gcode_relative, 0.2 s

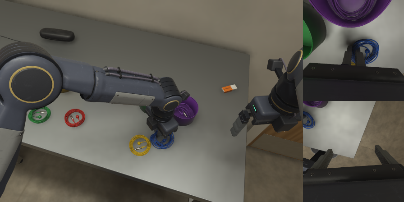R 463 -347 202, 0 0 -100, 38 -92 0, 109. L 475 -97 13, 1 2 -100, -64 -77 -2, 9. Camera 151 -139 679, 54 13 -83, 28 -96 4

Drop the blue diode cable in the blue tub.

T2 G91 G1 X-0.2 Y0.2 Z5.0 A0.0 B0.0 C0.0 S5.6
